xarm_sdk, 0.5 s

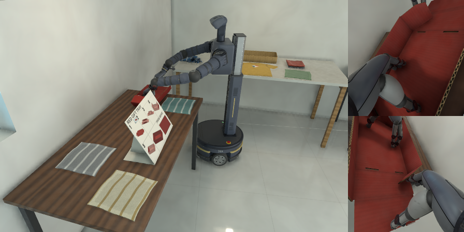R 591 67 820, 7 6 -100, 78 62 9, 96, tips 15 -12 123, 20 103 125, 4 107 125, -13 107 121, -28 105 102. L 646 319 795, 2 -2 -100, -61 79 -3, 96, tips 16 11 123, 21 -105 125, 4 -107 125, -13 -107 121, -28 -104 102. Base. Camera 375 2167 1703, 4 -87 -50, -100 -3 -1
right.set_servo_cartesian([590.7, 66.6, 820.0, 174.7, -0.2, 128.2])
right.set_gripper_position(850)
right.move_thumb(15.5, -12.3, 123.0)
right.move_index(20.5, 103.1, 125.0)
right.move_middle(3.6, 106.5, 125.4)
right.move_ring(-12.8, 106.8, 121.4)
right.move_little(-28.5, 104.7, 102.0)
left.set_servo_cartesian([646.1, 318.7, 795.0, -178.3, 0.4, -142.1])
left.set_gripper_position(850)
left.move_thumb(15.6, 11.5, 122.7)
left.move_index(21.4, -104.5, 124.6)
left.move_middle(4.1, -107.0, 125.1)
left.move_ring(-12.7, -107.3, 121.4)
left.move_little(-28.1, -104.4, 102.2)
base.move(0.0, 0.0, 0.0)

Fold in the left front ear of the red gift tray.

right.set_servo_cartesian([591.3, 110.8, 820.2, 174.9, -0.1, 128.2])
right.set_gripper_position(847)
right.move_thumb(15.1, -12.0, 123.4)
right.move_index(21.2, 108.0, 123.1)
right.move_middle(3.7, 106.7, 125.3)
right.move_ring(-12.7, 106.3, 121.5)
right.move_little(-28.6, 104.8, 102.1)
left.set_servo_cartesian([645.3, 319.3, 789.6, -178.3, 0.1, -141.9])
left.set_gripper_position(773)
left.move_thumb(16.9, 8.0, 123.2)
left.move_index(21.4, -105.6, 124.5)
left.move_middle(3.1, -102.0, 126.1)
left.move_ring(-12.6, -106.6, 121.5)
left.move_little(-28.2, -104.2, 102.9)
